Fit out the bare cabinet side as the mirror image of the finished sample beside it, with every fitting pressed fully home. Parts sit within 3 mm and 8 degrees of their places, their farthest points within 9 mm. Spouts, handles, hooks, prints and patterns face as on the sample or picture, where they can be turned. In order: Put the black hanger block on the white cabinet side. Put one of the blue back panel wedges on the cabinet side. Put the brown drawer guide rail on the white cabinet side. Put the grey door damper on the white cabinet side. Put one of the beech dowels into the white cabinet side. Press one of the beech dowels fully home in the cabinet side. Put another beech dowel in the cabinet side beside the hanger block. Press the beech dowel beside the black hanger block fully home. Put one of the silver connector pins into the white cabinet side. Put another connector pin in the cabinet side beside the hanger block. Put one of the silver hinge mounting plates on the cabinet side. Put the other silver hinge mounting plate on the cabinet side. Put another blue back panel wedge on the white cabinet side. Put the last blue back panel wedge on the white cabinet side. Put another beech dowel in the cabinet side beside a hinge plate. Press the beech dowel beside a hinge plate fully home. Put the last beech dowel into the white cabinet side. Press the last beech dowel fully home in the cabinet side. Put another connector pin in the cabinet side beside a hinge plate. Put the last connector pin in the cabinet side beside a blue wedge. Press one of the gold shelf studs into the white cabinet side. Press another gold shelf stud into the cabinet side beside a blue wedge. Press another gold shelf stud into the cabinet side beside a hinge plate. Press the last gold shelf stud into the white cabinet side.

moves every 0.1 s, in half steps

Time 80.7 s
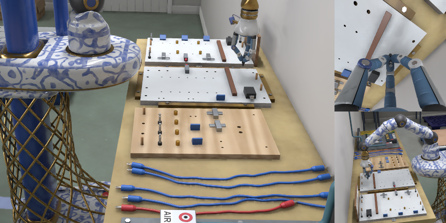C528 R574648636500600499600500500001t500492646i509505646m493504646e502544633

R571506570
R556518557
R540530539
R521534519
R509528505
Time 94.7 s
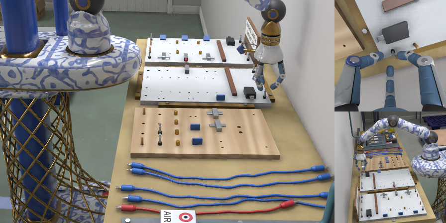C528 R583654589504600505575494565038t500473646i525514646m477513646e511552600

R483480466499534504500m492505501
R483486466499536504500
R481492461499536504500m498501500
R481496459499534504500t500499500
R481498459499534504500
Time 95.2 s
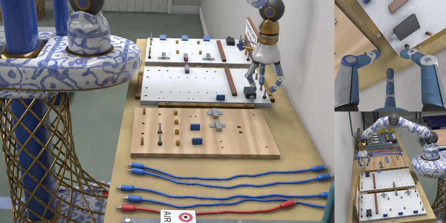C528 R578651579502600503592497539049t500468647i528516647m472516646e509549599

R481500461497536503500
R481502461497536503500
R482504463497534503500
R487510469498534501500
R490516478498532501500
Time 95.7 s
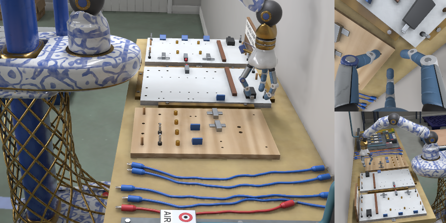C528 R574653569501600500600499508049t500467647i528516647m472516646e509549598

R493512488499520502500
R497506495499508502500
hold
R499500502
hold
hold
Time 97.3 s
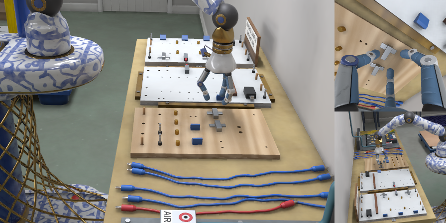C528 R541653562500600500600500502049t500467647i528516647m472516646e477550592

hold
hold
hold
hold
hold
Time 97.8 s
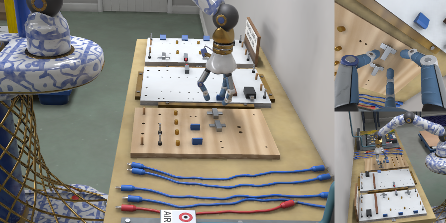C528 R541654562500600500600500502049t500467647i528516647m472516646e478550592

R502514501t500503500i497498500m502499500
R504530501t500505500i496498500m504498500
R504540501t500505500i496497500
R504540499t500505500i496497500m504498500
R502532499t500505500i496498500m504498500
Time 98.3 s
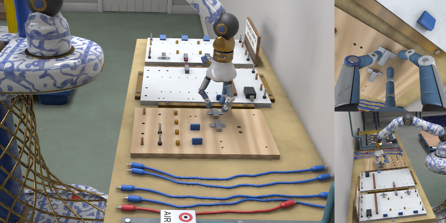C528 R542661563500600500600500502039t500473647i524513647m475514646e480554591

R500524500t500505500i495498500m504498500
R500512500t500505500i495498500m504498500
Rt500499500i496497500m504498500
Rt500499500i496497500m504498500
Ri496497500m504498500
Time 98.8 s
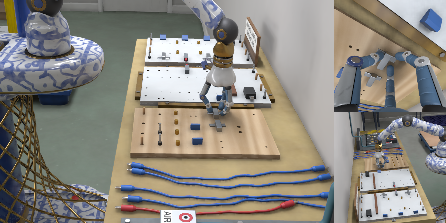C528 R542664563500600500600500502029t500475647i518510647m481511646e481556591

Ri495498500m504497500
Ri495498500m504497500
Ri495497500m504497500
Ri495497500m504498500
Ri495497500m504498500
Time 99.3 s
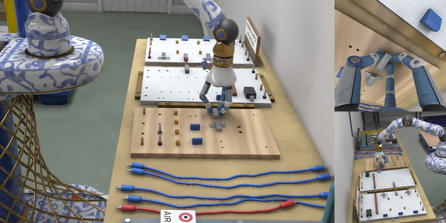C528 R542664563500600500600500502020t500475647i511507647m487508647e481556591

Ri499499500m504498500
Rt500501500i498499499m501500500
Rt500506498i492496495m506496496
Rt500511496i486492492m512493493
Rt500513495i483490490m515491491
Ri483490489
Rt500513495i482490489m516491490
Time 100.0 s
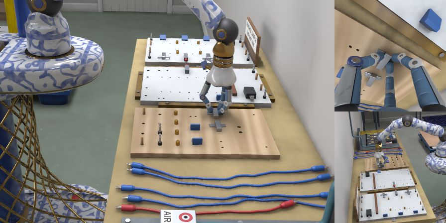C528 R542664563500600500600500502012t500477646i509505647m493504644e481556591

Rt500513494i483490488m508494494
Rm503495497
Ri483489488
Ri484489489
hold
R498494499500502500500i484488489m503494498
R498482499
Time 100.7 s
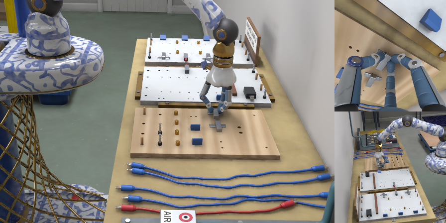C528 R542664563500600500600500502010t500478646i509506647m495504643e480556591

R499464502i484487488m502493498
R501448511
R503442532
R504448564i488487489
R504464591
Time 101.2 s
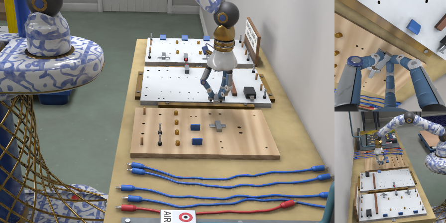C528 R543652569500600500600500501009t500477646i507505646m494503644e477548595

R505480606t501509496i493490493m497497500
R506492611
R506498612t501511496i493490494
R505500614t500513495
R506500612
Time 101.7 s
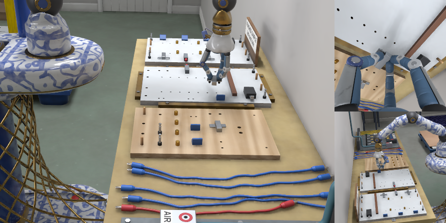C528 R544650598500600500600500501010t500476646i506504645m493503644e475545610

R506500612
R504500612500502500500e496514561
R506500612
R506500612
R505502606i495489495m499498501
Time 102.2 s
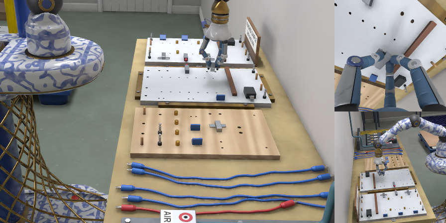C528 R546650625500600500600500500010t500477646i506505645m493503644e474549625

R505504600
R504514585
R503526566
R502532540t500514494i493489494m499497500
R501530517t500513494i494489494m498497500
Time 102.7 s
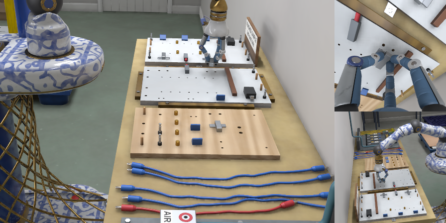C528 R547654647500600500600500500010t500477646i507505646m493503644e474557634

R499520504
R499510498t500512495
R501502498
hold
hold
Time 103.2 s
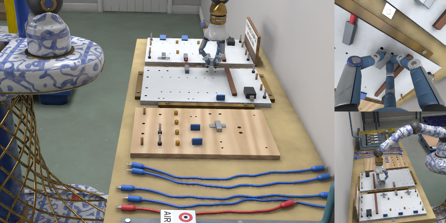C528 R547657648500600500600500500010t500477646i507505646m493503644e475558634

R499508504492488500500
R500516506485476500500
R500518506488480498500
R499514502
R498512499
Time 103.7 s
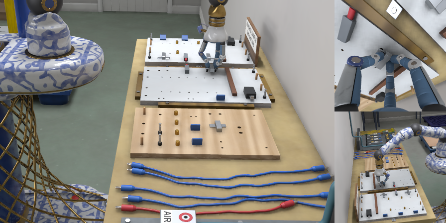C528 R547661648501600493599500512010t500477646i507505646m493503644e475562637

R500512500
R500508500
hold
hold
R500506500t500515493i492487492m501495498
R500512500t500521489i484482485m509490492
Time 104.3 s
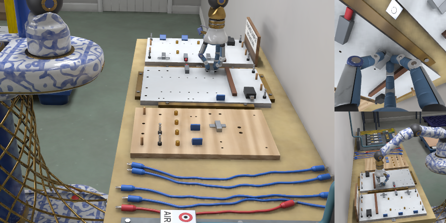C528 R547663648501600493599500512010t500477646i507505646m493503644e475563637

R500516500t500525486i480480480m513488489
R500518500t500526485i479479479m514487489
R500524500t500529483i476478476m517485486
R500530500t500528485i470481471m527485475
Rt500529484i469481469m528484473
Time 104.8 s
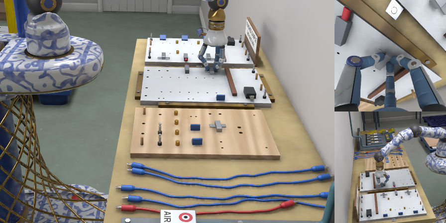C528 R547664649501600493599499512008t500478645i505504645m494503643e476564637

hold
hold
R501512498498500499500t500515494i483489487m516491489
R501498498t500500501i500500501m501500500
R501494498t500499500i501500500m499500500
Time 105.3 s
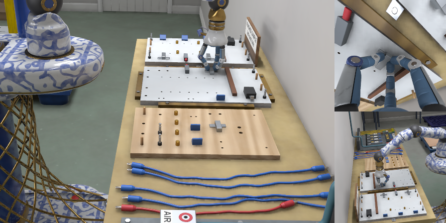C528 R547664648500600493599500512009t500478645i505506645m494504643e476564637

Rt500499499i501500500m499501500
Rt500499499i501500499m498501500
R500496500t500498499i501500499m498501500
R500484500t500490501i513506500m487507502
R501468498t500486501i524511500m482510502
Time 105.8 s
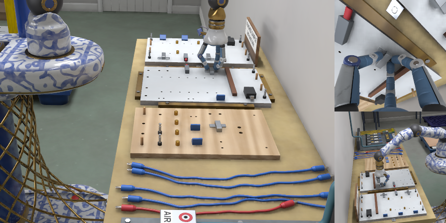C528 R547662648501600492599500512018t500473645i510508645m490507644e475563637

R500452487t500489501i520510501m483509502
R499446470t500496501i511505501
R497454441502502501500t500501501m494503501
R496468411t500504501
R497484394502504501500t500504500e499464456
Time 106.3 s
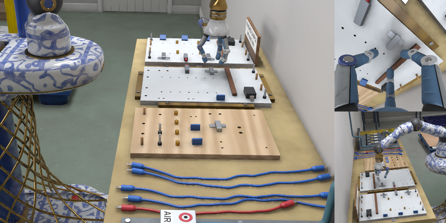C528 R546651637501600493599500511051t500464647i528516646m473516646e473552631

R496494388502504501500e502472452
R495498386502504501500e505478449
R495500386t500501500
R495500386502502501500
R494500388502504501500
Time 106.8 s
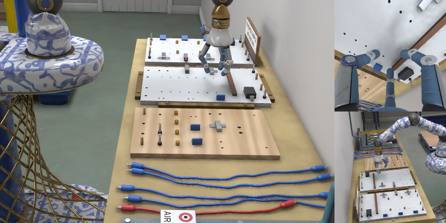C528 R545650607501600495600500508049t500467647i528516646m472516646e475547617

R495500386
R494498388500502500500
R494498388502504501500
R497498386
R497500386502502501500
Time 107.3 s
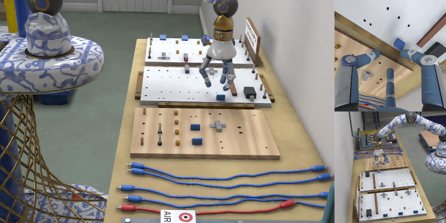C528 R544650578500600497600500505049t500467647i528516646m472516646e476547601

R496500388502502501500
R495500392502504501500
R494500396
R496502409501504498500
R497504426501504498500
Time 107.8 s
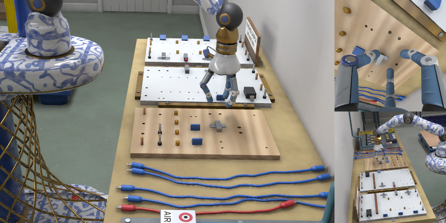C528 R542650550500600499600500503049t500467647i528516646m472516646e477552585

R499512449
R499518468502502501500
R498514485
hold
hold
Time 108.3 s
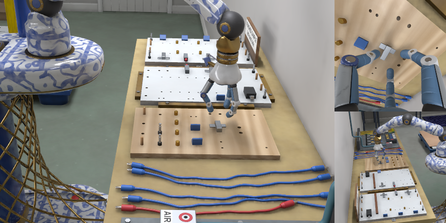C528 R542653542500600500600500501049t500467647i528516646m472516646e478556579

hold
R500516500t500503500i498499500m502499500
R502532501498498499500t500505500i496498500m504498500
R502542499498496499500t500505500
R502542499501496498500t500505500i496498500m504498500
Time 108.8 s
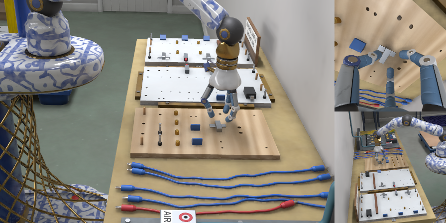C528 R543659542500600499600500503042t500472647i525515646m475515646e479559579

R500534500t500505500i496498500m504498500
R500524500t500505500i496498500m504498500
R500512500t500505500i496498500m504498500
Rt500500499i496498500m504498500
Rt500499500i496498500m504497500
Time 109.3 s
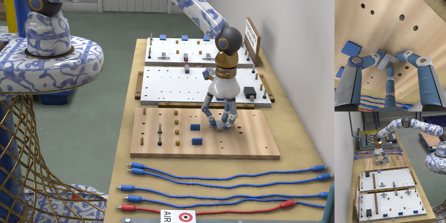C528 R542664542500600500600500503030t500477647i520512646m480512646e480562578

Rt500499500i496498500m504497500
Ri496497500m504497500
Ri496497500m504498500
Ri496497500m504498500
Ri496498500m504498500
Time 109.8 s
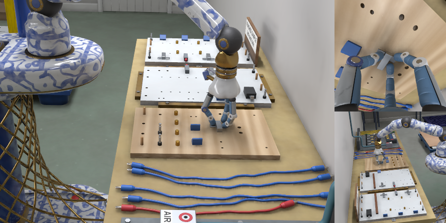C528 R543664542500600500600500503022t500476647i514508646m486508647e480562578

Ri496498500m504498500
Ri496498500m504497500
Ri496497500m504497500
Rt500502499i498498498m503498498
Rt500508497i492495495m509495495
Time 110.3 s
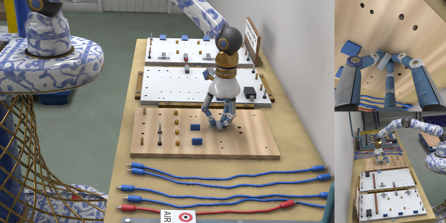C528 R543664542501600500600499503016t500476647i510505646m489506647e480562578

Rt500513495i486492491m514492490
Rm515492490
Rt500513495m516491490
Rt500508497i495495497m507495496
Ri494495496
R500498500
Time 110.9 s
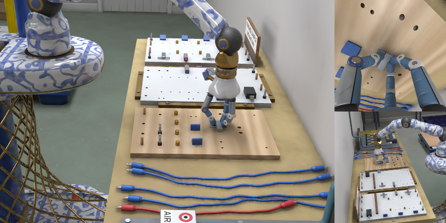C528 R543664542500600500600500503010t500478646i506505644m493505645e480562578

R500488500m507495495
R499474502
R498456508e493472517
R492442520
R481444549
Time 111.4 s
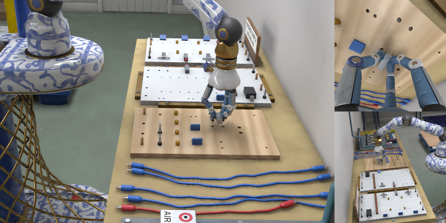C528 R542656544501600500600499503010t500477646i506505644m493505645e479556581

R470454577499500502500t500509497m508494495
R462472597
R457488606499502502500t500510496i492494495m510493494
R457498608t500509496i493495495m508494495
R459500609t500510496i492494495m509493494
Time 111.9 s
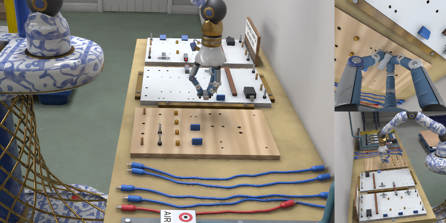C528 R532650568501600499600499503009t500478646i506505644m493505645e471540596

R459500609t500509497i493495496m508494495
R457500608t500508496i494495496m507495495
R457500608501502502500
R457500606
R457500606t500509497m508494495
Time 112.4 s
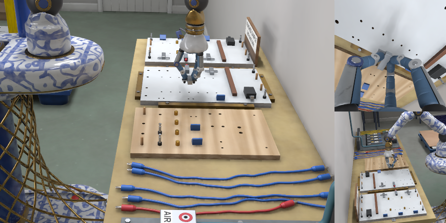C528 R521650597500600499600500502010t500477646i506505644m493505645e463531610

R457500608500502500500t500508497m507495495e467482559
R459500609e467486559
R459500609e469488555
R457500606
R457500606
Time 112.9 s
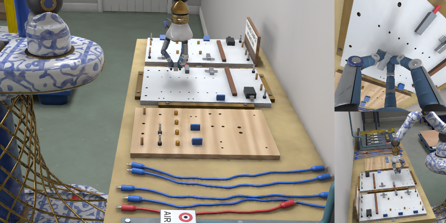C528 R510650625501600499600499501010t500477646i506505644m493505644e455527625

R461502601500502500500
R464508591
R470520572
R478530552
R489532528
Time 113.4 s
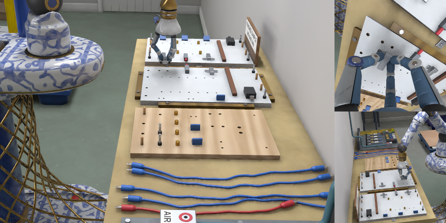C528 R502654646501600499600499500010t500477646i506505644m493505644e450529636

R497528511502502501500
R499516502
hold
hold
hold
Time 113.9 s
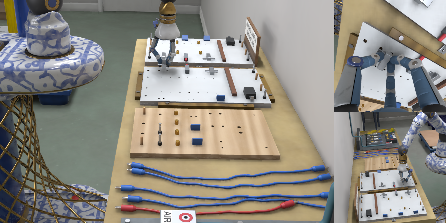C528 R502658648501600500600499499010t500477646i506505644m493505644e452531637

R499506498501498502500
R495514496503498503500
R497516497503498503500
R498514499
R500512500
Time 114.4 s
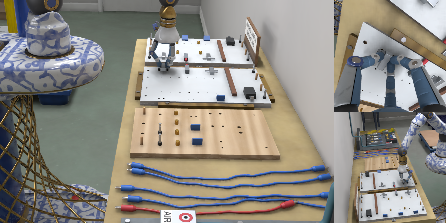C528 R501661647499600501600501500010t500477646i506505644m493505644e455532636

R500512500
hold
R500502500
hold
hold
R500506500t500514494i488492491m514491491
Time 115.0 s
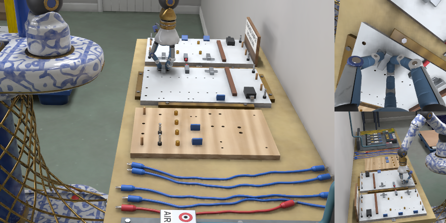C528 R501662647499600501600501500010t500477646i506505644m493505644e456533636

R500512500t500521490i480487484m521487483
R500516500t500521489i480487483m522486482
R501516498t500521489i480487483
R501524498t500524488i477485480m525484479
R501528498t500526486i474483477m527483476
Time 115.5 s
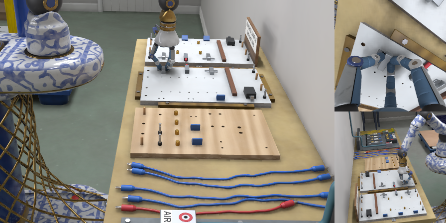C528 R501664647498600501600502500008t500479645i505505643m494505644e457535637

R501528498t500529484i472481473m530481472
hold
hold
R501510498t500524487i476483478m525483477
R501498498t500507496i496495494m505495493
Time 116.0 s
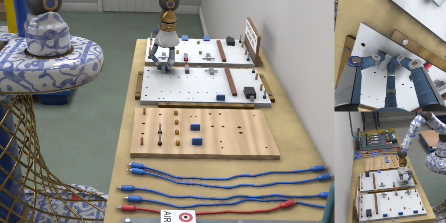C528 R501664648498600501600502500007t500479645i505505643m495505644e457535637

R501494498t500486501i522510503m479510502
Rt500479502i532516504m469516503
Rt500477502i532516504m468516504
R500496500t500488501i518510501m482510501
R500486500t500497500m493504500
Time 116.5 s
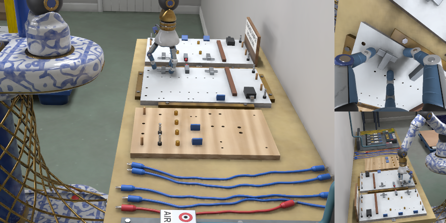C528 R501663647499600501600501500068t500456647i536520647m464520647e456534636

R501472498i501501500
R503454490
R505446476
R512452445
R521464418
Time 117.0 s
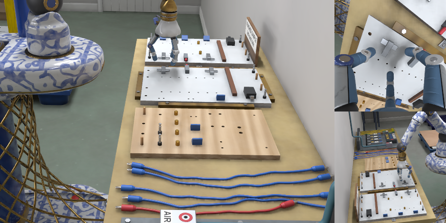C528 R502653642499600501600501500070t500457646i537521647m463521646e452527631

R526480401
R526494395e517498459
R524500392e521502458
R526500393498500499500
R526500393
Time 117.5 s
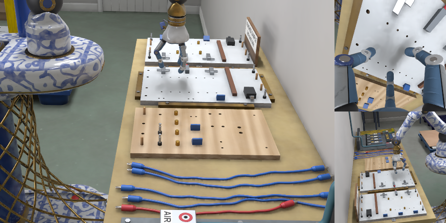C528 R509650615499600501600501500069t500457646i537521647m463521646e456526619

R526500393
R526500393
R524500392
R526500393
R526500393
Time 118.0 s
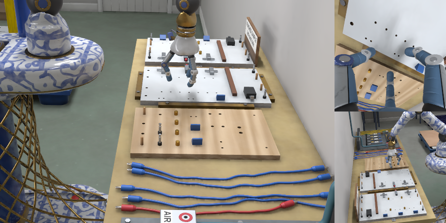C528 R515650587499600501600501500069t500457646i537521647m463521646e462529605

R526500393
R526500393499498498500
R526500393
R524500394
R523500396
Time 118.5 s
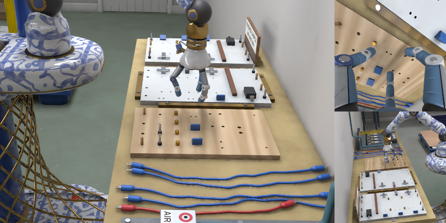C528 R522650559499600501600501501069t500457646i537521647m463521646e468536590

R523500403
R521502417
R517506432
R512514453
R506520473
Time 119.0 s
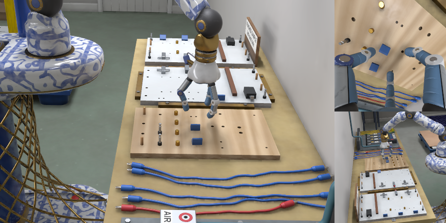C528 R527652539499600501600501501069t500457646i537521647m463521646e472545578

R503514489
R501504496499500498500e505504506
hold
hold
R498514499t500503500i498499500m502499500
